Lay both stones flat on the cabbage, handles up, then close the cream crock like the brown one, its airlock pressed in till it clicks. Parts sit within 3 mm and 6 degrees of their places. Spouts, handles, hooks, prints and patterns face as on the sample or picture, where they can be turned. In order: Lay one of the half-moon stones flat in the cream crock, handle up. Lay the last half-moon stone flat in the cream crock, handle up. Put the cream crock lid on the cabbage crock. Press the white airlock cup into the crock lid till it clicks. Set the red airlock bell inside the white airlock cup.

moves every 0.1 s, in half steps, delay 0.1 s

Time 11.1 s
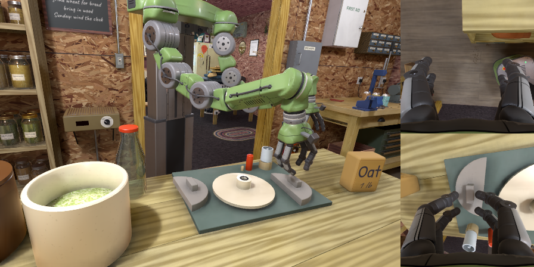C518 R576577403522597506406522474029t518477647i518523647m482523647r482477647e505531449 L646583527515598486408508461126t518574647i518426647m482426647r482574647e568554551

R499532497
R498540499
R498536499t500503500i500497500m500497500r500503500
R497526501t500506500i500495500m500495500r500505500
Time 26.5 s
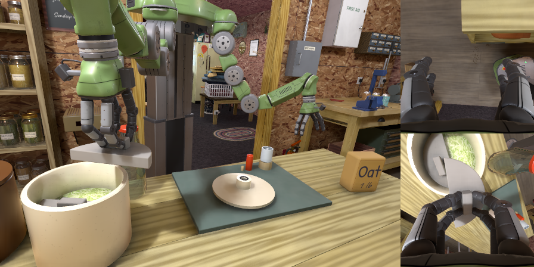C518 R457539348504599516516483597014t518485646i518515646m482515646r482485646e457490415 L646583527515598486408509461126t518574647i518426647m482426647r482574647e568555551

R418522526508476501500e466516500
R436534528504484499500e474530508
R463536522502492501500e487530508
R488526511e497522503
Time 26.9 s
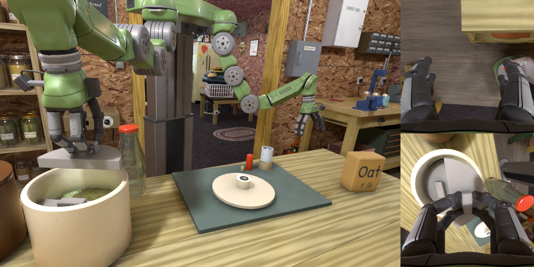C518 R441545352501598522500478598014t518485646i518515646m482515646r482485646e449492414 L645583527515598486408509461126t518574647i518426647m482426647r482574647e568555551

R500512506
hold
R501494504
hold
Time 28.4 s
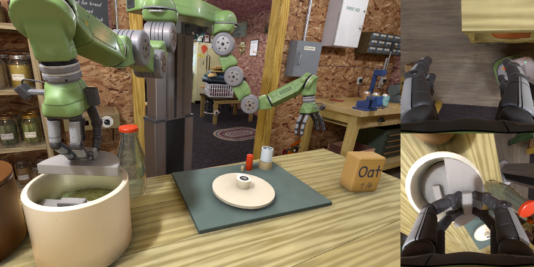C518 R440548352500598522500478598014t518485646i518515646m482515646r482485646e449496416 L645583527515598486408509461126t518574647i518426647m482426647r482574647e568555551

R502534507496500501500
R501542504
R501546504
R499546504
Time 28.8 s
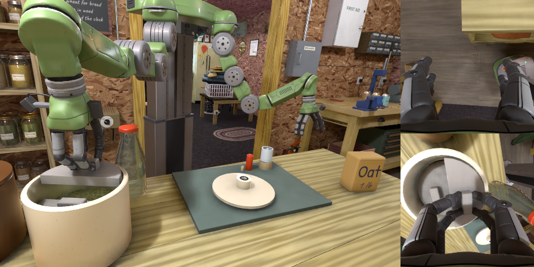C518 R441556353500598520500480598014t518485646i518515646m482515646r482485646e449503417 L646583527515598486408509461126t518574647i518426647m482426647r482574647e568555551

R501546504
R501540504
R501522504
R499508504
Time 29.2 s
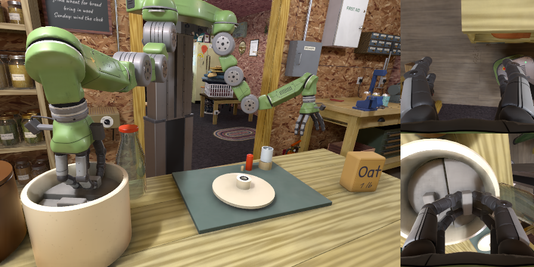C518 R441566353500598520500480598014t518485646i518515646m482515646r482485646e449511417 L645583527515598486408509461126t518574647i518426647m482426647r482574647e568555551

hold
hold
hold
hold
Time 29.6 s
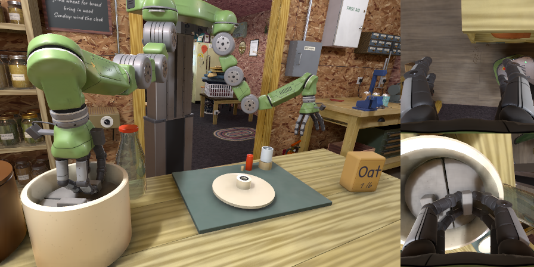C518 R441568353500598520500480598014t518485646i518515646m482515646r482485646e449512417 L646583527515598486408509461126t518574647i518426647m482426647r482574647e568555551

R501498504t500513495i500480492m500481492r500518493
Rt500504499i500493498m500493498r500506498
Rt500499500i500501500m500501500r500499500
Rt500499500i500501500
Rt500499500i500502500m500502500r500499500
Rt500499500i500502500m500502500r500499500
hold
Rt500499499
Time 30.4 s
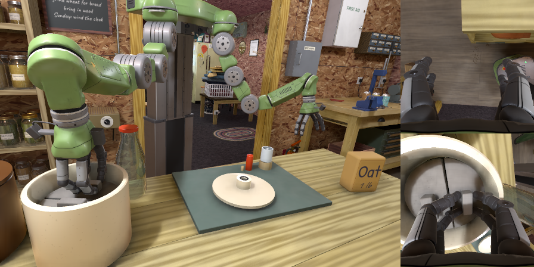C518 R441568353500598520500480598021t518482646i518519647m482519646r482482646e449512417 L646583527515598486408509461126t518574647i518426647m482426647r482574647e568555551

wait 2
R501494504
R501482503
R501464503t500498501i500503500m500503500r500497500
R510438508496500501500t500491501i500509500m500509500r500491500e508458509 Le503498499
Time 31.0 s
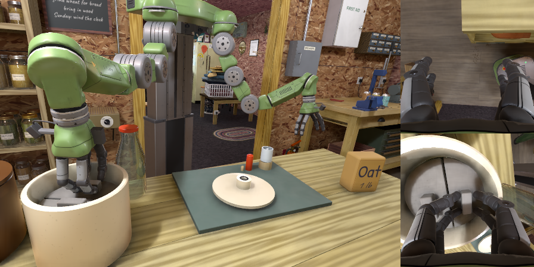C518 R441567353500598520500480598022t518481646i518519647m482519646r482481646e449511417 L646583527515598486408509461126t518574647i518426647m482426647r482574647e568555551

R524422516491504501500t500488501i500512500m500512500r500488500
R551430529483508501500
R575450541475514500500r500494500e537526573
R582472545469518498500t500498500e537544586
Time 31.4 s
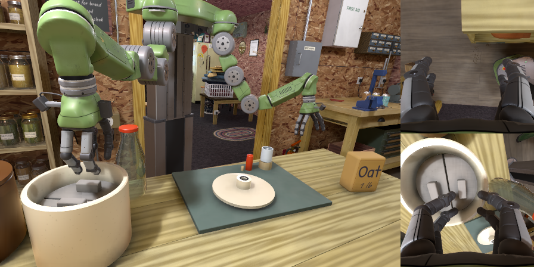C518 R446554355500599513503487599042t518470647i518529647m482529646r482471646e452506423 L645583527515598486408509461126t518574647i518426647m482426647r482574647e568555551

R579484542468520496500e533546586
R575496541468522494500e529552585
R577500540469522492500e527562578 Le504502499
R583504544472524489500e528570570 Le503498499
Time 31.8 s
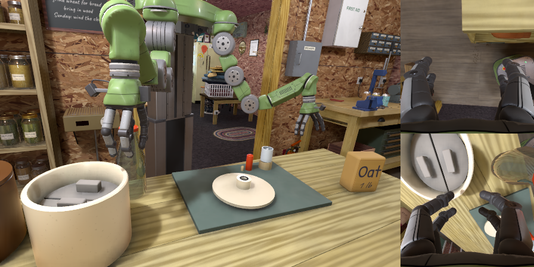C518 R462550363502599489517511598046t518469647i518531647m482531646r482469646e459516442 L646583527515598486408509461126t518574647i518426647m482426647r482574647e568555551

R588506545475526488500
R596510548484526484500
R600514549493526483500
R602516548502526482500
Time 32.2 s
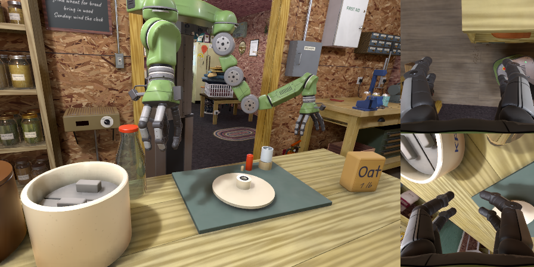C518 R481551372506595470535526590047t518469647i518531647m482531646r482469646e464530456 L646583527515598486408509461126t518574647i518426647m482426647r482574647e568555551

R603520546510528482500
R601524545516528484500
R599526545519526485500
R597530544519526487500
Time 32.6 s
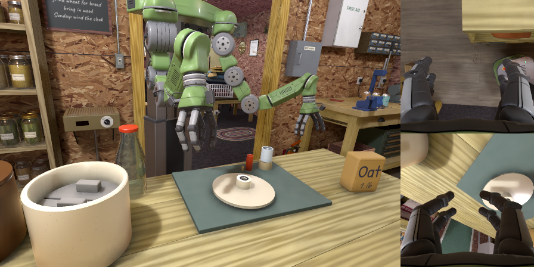C518 R503555382511596473555517582047t518469647i518531647m482531646r482469646e470534460 L646583527515598486408509461126t518574647i518426647m482426647r482574647e568555551

R597536544516526488500
R595544545512526489500
R590550542507524492500
R571560534504516493500
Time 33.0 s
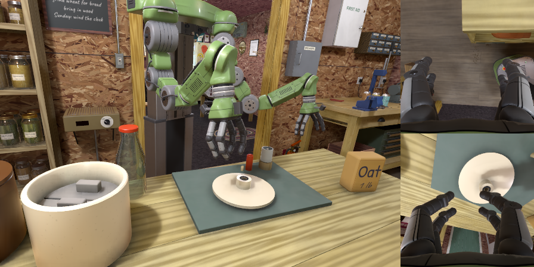C518 R524563391514597482571503571047t518469647i518531647m482531646r482469646e477538460 L646583527515598486408509461126t518574647i518426647m482426647r482574647e568555551

R551564525501510496500
R525552514
R506534506
R497518501
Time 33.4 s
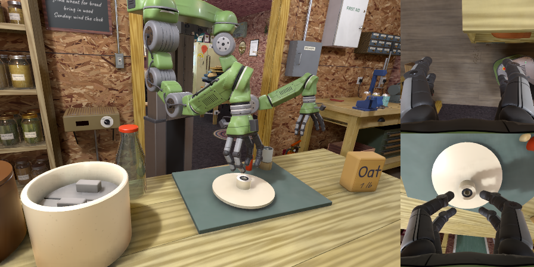C518 R536575397514597482577501564047t518469647i518531647m482531646r482469646e481544463 L646583527515598486408508461126t518574647i518426647m482426647r482574647e568555551

hold
hold
hold
hold
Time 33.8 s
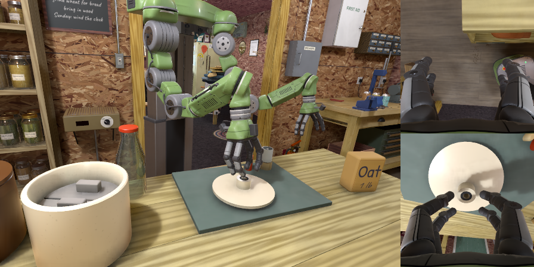C518 R536577397515597482577500564047t518469647i518531647m482531646r482469646e480546463 L646583527515598486408508461126t518574647i518426647m482426647r482574647e568555551

hold
R496498499
R495500496
hold
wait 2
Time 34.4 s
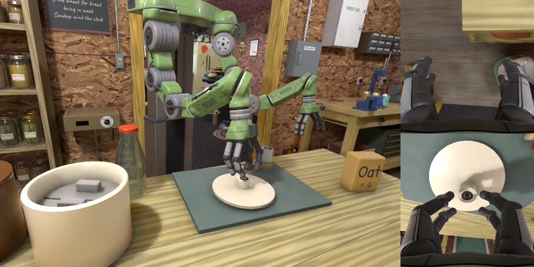C518 R535577396515597482577500564047t518469647i518531647m482531646r482469646e480545463 L646583527515598486408509461126t518574647i518426647m482426647r482574647e568555551

R496510501
R496520501501502498500
R496526501
R498524499
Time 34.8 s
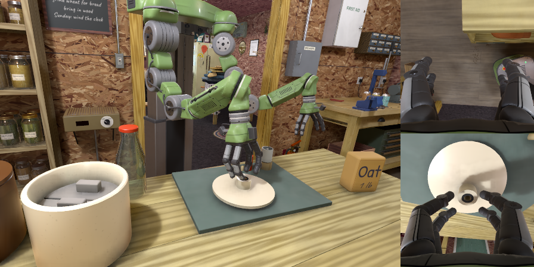C518 R535580396515597482577500564047t518469647i518531647m482531646r482469646e480546463 L646583527515598486408508461126t518574647i518426647m482426647r482574647e568555551

R498524499
R497524501t500503500i500497500m500498500r500502500
R497520501t500505500i500495500m500495500r500505500
R497514501t500505500i500495500
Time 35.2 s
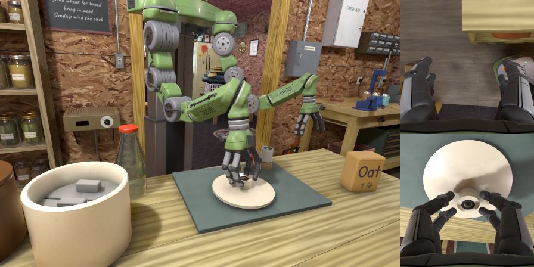C518 R535586396515597482577500564044t518470647i518530647m482531646r482470646e479548464 L646583527515598486408508461126t518574647i518426647m482426647r482574647e568555551

Rt500505500i500495500m500495500r500505500
R497500501t500505500i500495500m500495500r500504500
Rt500505500i500495500m500495500r500504500
Rt500505500i500495500m500495500r500504500
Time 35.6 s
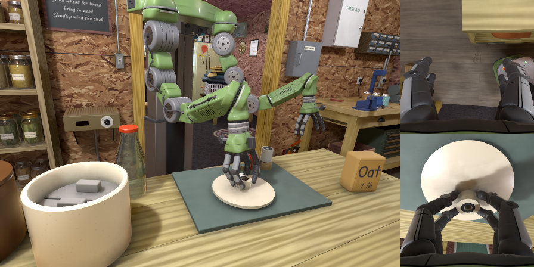C518 R535587396515597482577499564032t518476647i518525647m482525646r482475646e479549464 L646583527515598486408508461126t518574647i518426647m482426647r482574647e568555551

Rt500505500i500499500m500500501r500504500
Rt500500499m500501500r500504500
Rt500505498i500492497m500492497r500506498
Rt500514495i500478492m500478492r500518494
Rt500522491i500468485m500468485r500528487
Rt500516494i500476491m500474490r500523491
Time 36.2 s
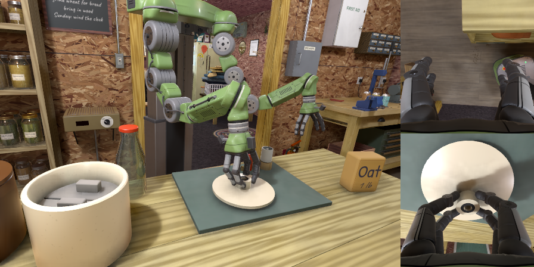C518 R535587396515597482577499564025t519480646i518521646m482522646r482479646e479549464 L646583527515598486408509461126t518574647i518426647m482426647r482574647e568555551

R497496501498500499500i500477491
R496482501m500477491r500522491
R493464496
R480438477498502499500t499516494i500476490m500476490r500524490
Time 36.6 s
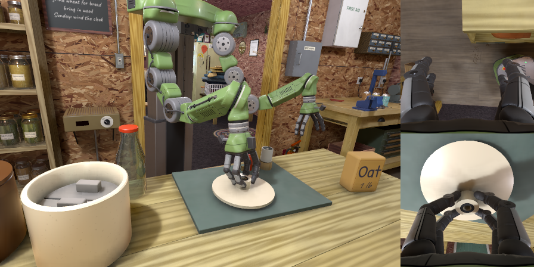C518 R535587397515597482577500564022t520482646i518520646m482520646r482480646e479549465 L646583527515598486408508461126t518574647i518426647m482426647r482574647e568555551

R464416461499506497500t498518492i500473487m500473487r500528487
R446412447497512497500t498520491i500470485m500470485r500531485
R434420439494518498500t498521490i500468484m500468484r500532484e493464462
R426430436494522498500e488464465 Le501498498
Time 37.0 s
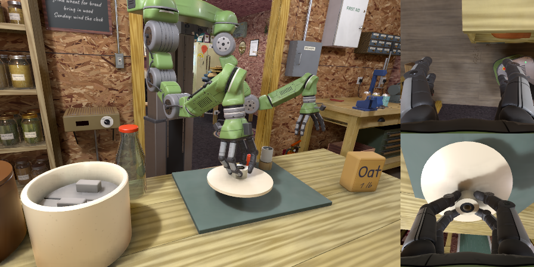C518 R529573389515597481580499560021t520482646i518519646m482519646r482481646e479544459 L646583527515598486408508461126t518574647i518426647m482426647r482574647e568555551

R421434439494526498500e486468464
R417438444494526498500e482474465
R415438445494526498500e482472465
R414442447494526498500e479468466 Le501498498
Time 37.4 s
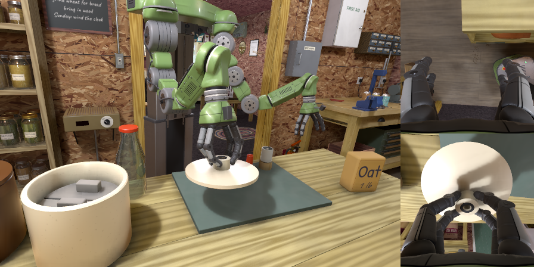C518 R513561376513596475589500546021t520483646i518519646m482519646r482481646e475538453 L646583527515598486408509461126t518574647i518426647m482426647r482574647e568555551

R412442448496526499500e478468463
R410446452498526499500e477468461
R408444453498526499500e474464462 Le501498498
R407448457500526500500e472460462 Le503500499
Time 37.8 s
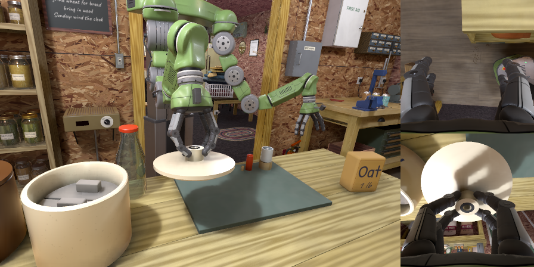C518 R495550364509595471596499529021t520483646i518519646m482519646r482481646e471531445 L646583527515598486408509461126t518574647i518426647m482426647r482574647e568555551

R404450458502526501500e471460459
R401454462502524501500e467458460 Le503500499
R398458463504524501500e465458459
R395466466504526499500e462460460
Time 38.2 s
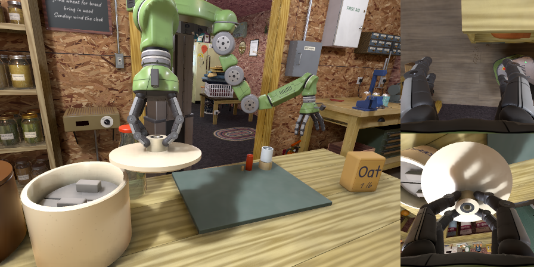C518 R475541354504596471599499511021t520483646i518519646m482519646r482481646e464523437 L646583527515598486408509461126t518574647i518426647m482426647r482574647e568555551

R394472470504526499500e460464462
R394490476504522501500i501468484m501469485r501531484e459476470
R397506481504520501500e459488476
R416532492502514501500i501468484m501469485r501531484e466508489
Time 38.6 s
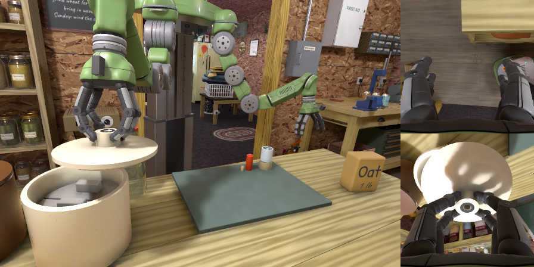C518 R453538346500597475600499493021t520483646i518519646m482519646r482481646e455516429 L646583527515598486408509461126t518574647i518426647m482426647r482574647e568555551

R442548498502508501500i501468484m501469485r501531484e476524503
R472546503i501468483m501469484r501531484
R492528506t498520491i501468484m501469485r501531484
R502508507497500501500i501468484m501469485r501531484
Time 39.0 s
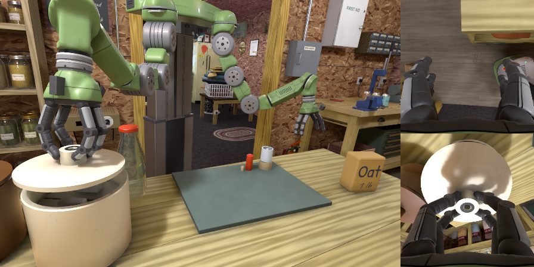C518 R440547344498597477599499486021t520483646i518519646m482519646r482481645e450519428 L645583527515598486408509461126t518574647i518426647m482426647r482574647e568556551

Ri502468484m502469485r501531484
R503492505i502468484m502469485r502531484
Ri502468484m502469485r502531484
R501494504i502468484m502469485r502531484
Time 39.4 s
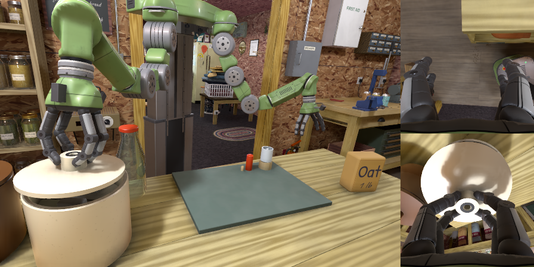C518 R440549344497597476599499486021t520483646i518519646m482519646r482481645e450521429 L646583527515598486408509461126t518574647i518426647m482426647r482574647e568556551

R503500503505500497500i502468484m502469485r502531484
R507506504512500495500i502468484m502469485r502531484
R505510504i502468484m502469485r502531484
R503508505i502468484m502469485r502531484
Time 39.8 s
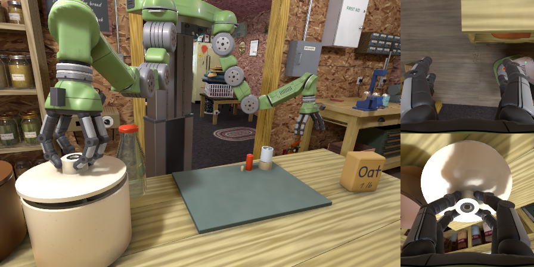C518 R440551344499598481599498486021t520483646i518519646m482519646r482481645e450520427 L645583527515598486408509461126t518574647i518426647m482426647r482574647e568556551

R500506506i502468484m502469485r502531484
R500502506i502468484m502469485r502531484
Ri502468484m502469485r502531484
Ri502468483m502469484r502531484
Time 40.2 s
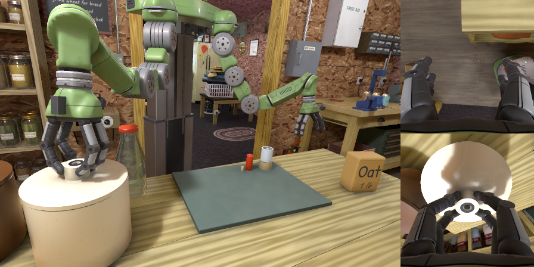C518 R441554344499598482599498486021t520483646i518519646m482519646r482481645e450521427 L646583527515598486408509461126t518574647i518426647m482426647r482574647e568556551

Ri502468483m502469484r502531484
Ri502468483m502469484r502531484
Ri502468483m502469484r502531484
Ri502468483m502469484r502531484
R501500504t499515494i502475489m502476490r502524490
Rt499505498i501491497m501491497r501509497
Rt500499500i500501500m500501500r500499500
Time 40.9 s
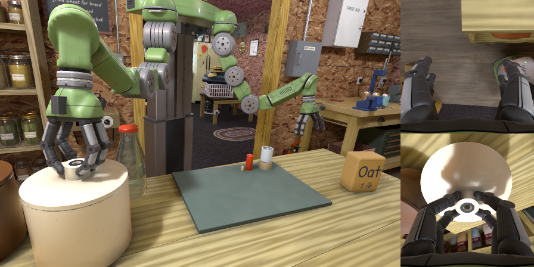C518 R441554344499598482599498486021t520482646i518519646m482519646r482481645e450521427 L646583527515598486408509461126t518574647i518426647m482426647r482574647e568556551

Rt500499500m500501500r500499500
Rt500498500i500502500m500501500r500499500
R499502502t500498500i500502500m500501500r500499500
Rt499494500i500506500m500505500r500495500
Rt499491500i500508500m500508500r500492500
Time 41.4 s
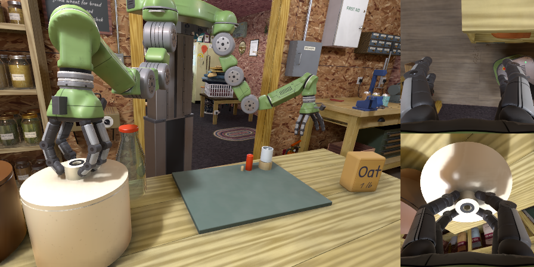C518 R441554345499598482599498486027t520479646i518523646m482523646r482478646e450521427 L646583527515598486408509461126t518574647i518426647m482426647r482574647e568556551

Rt498490500i500507500m500508500r500491500
Rt499495500i500503500m500504500r500496500
R499494504t500499500m500501500
R499482504m500499500
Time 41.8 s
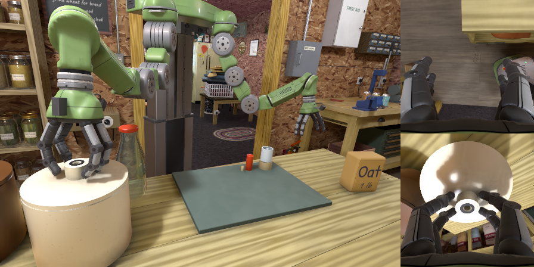C518 R441554345499598482599498486044t518470646i518529646m482530646r482470646e450521427 L646583527515598486408509461126t518574647i518426647m482426647r482574647e568556551

R501466504t500500501i500498500m500498500
R506448506t500504500i500493499m500493499r500507499
R515438513500498500500t500500501i500501500m500501500r500500501
R539448534500496500500
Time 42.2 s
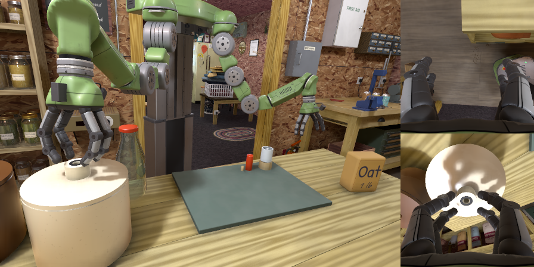C518 R442547345499598482599498486038t519472646i518526646m482526646r482473646e450518427 L646583527515598486408509461126t518574647i518426647m482426647r482574647e568556551

R566468555499490502500t500498500m500504501e535496541
R585486568497484501500e540502564 Le498494499
R590496573496478501500e539506574 Le500498500
R590506573496472501500
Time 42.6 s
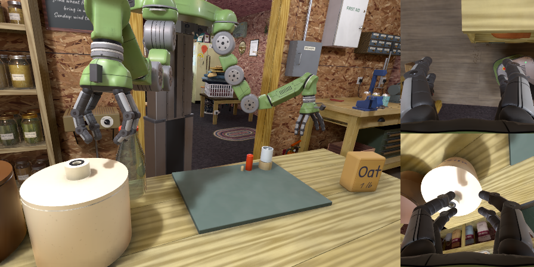C518 R455541356500598480600499494043t519470646i518529646m482530647r482471647e455516434 L646583527515598486408509461126t518574647i518426647m482426647r482574647e568555551

R589508571493466502500
R589512571493464502500
R587514570493464502500
R587514570493464502500
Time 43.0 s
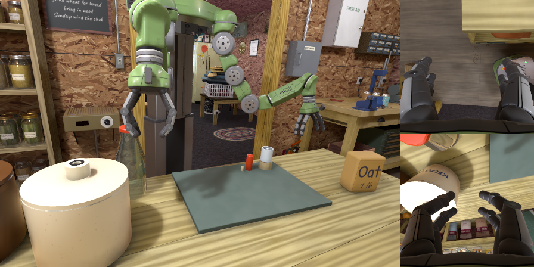C518 R474542370504597474598501518043t519470646i518530646m482530647r482471647e462522450 L646583527515598486408509461126t518574647i518426647m482426647r482574647e568555551

R587516570493464502500
R587516570496464501500
R589516571496464501500
R587516570498464499500
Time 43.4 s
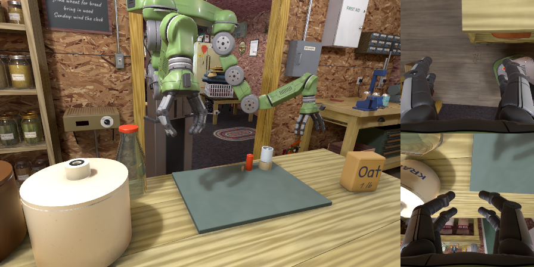C518 R492545385509595471591504542043t519470646i518530646m482530647r482471647e466528462 L646583527515598486408509461126t518574647i518426647m482426647r482574647e568555551

R585518568500464500500
R585518568502464501500
R585518568504462501500
R583516567506464502500
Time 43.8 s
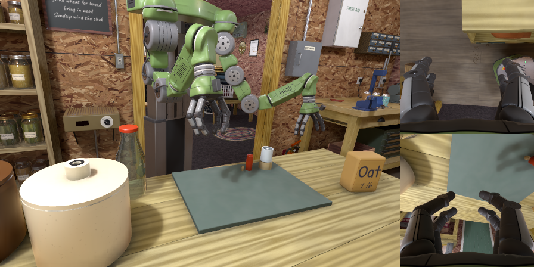C518 R510549399515595473577506563043t519470646i518530646m482530647r482471647e468532471 L646583527515598486408509461126t518574647i518426647m482426647r482574647e568555551

R585518568505464504500
R586518566507464504500
R584518565510464503500
R584518565510464503500
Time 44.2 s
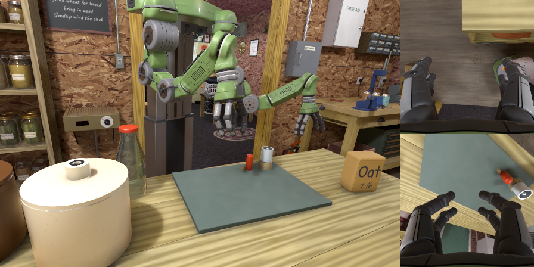C518 R528553413517597482558505581043t519470646i518530646m482530647r482471647e472532474 L646583527515598486408509461126t518574647i518426647m482426647r482574647e568555551

R584520565508464502500
R584522565508464502500e537496497
R584522565506466502500e537492502 Le500500500
R582526564504472501500
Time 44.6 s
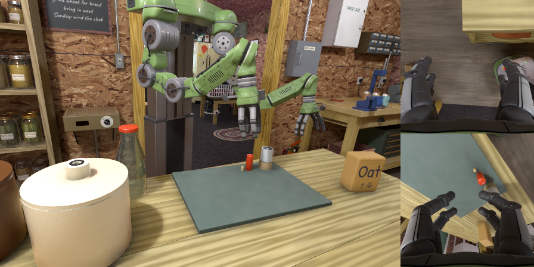C518 R546558427517598492535502594043t519470646i518530646m482530647r482471647e479531474 L646583527515598486408509461126t518574647i518426647m482426647r482574647e568555551

R580530564504478501500
R569538554502486501500
R552542540503492499500
R530538524
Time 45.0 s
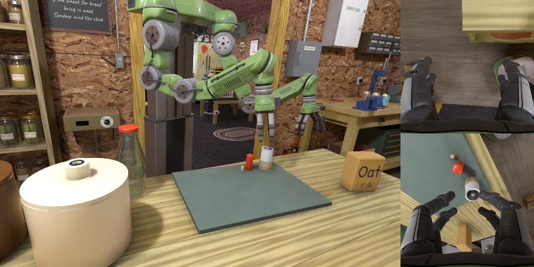C518 R562565440516599496522501598043t519470646i518530646m482530647r482471647e487532475 L646583527515598486408509461126t518574647i518426647m482426647r482574647e568555551

R510528509
R497516501
hold
hold
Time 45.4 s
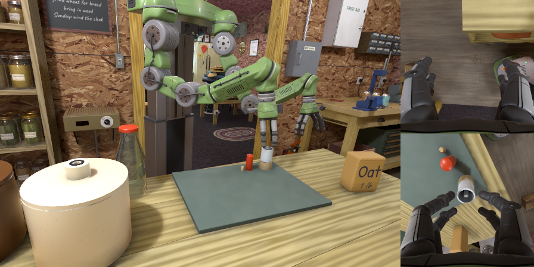C518 R565570442517598497521500598043t519470646i518530646m482530647r482471647e489535475 L646583527515598486408508461126t518574647i518426647m482426647r482574647e568555551

hold
R496508499
R497520497
R496530499500502500500
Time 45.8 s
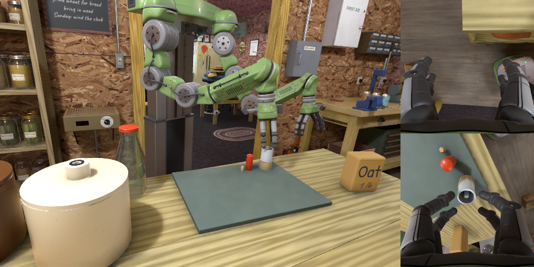C518 R565571442517598497521500598043t519470646i518530646m482530647r482471647e489536475 L646583528515598486408508461126t518574647i518426647m482426647r482574647e568555551

R496532499
R496534501
R496534501t500502500i500498500m500497500r500503500
R497526501t500505500i500495500m500495500r500506500
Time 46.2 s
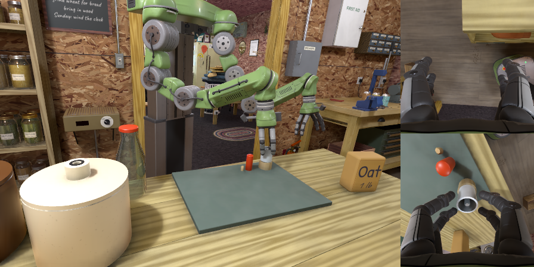C518 R565579442517598497522500598043t519470646i518530646m482530647r482471647e488539476 L646583527515598486408508461126t518574647i518426647m482426647r482574647e568555551

R498514499m500495500
Rt500505500i500495500m500495500r500506500
Rt500505500i500496500m500495500r500506500
Ri500496500m500495500r500506500
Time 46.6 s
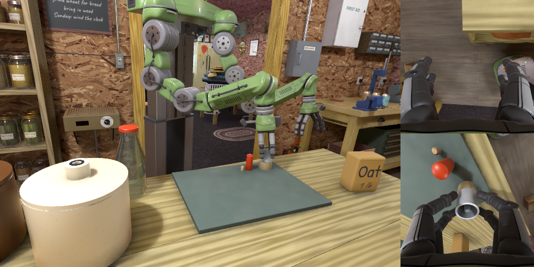C518 R565581441517598496522500598032t519476646i518524646m482525647r482477647e487541476 L646583527515598486408508461126t518574647i518426647m482426647r482574647e568555551

Rt500504500i500496500m500495500r500506500
Rt500504500i500499500m500495500r500503500
Rt500504500i500501500m500499499r500501499
Rt500501499i500497499m500496498r500505498
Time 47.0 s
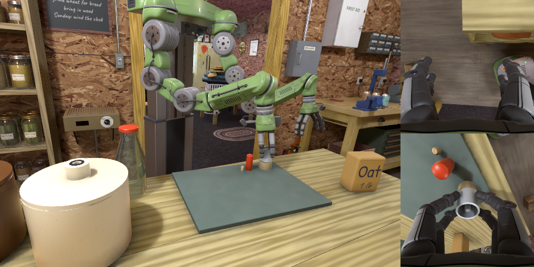C518 R565581441517598496522500598026t519480647i518523647m482521647r482480647e487541476 L646583527515598486408508461126t518574647i518426647m482426647r482574647e568555551

Rt500505498i500489497m500490497r500511496
Rt500508497i500483495m500484495r500516495
Rt500509497
R497496501r500515495
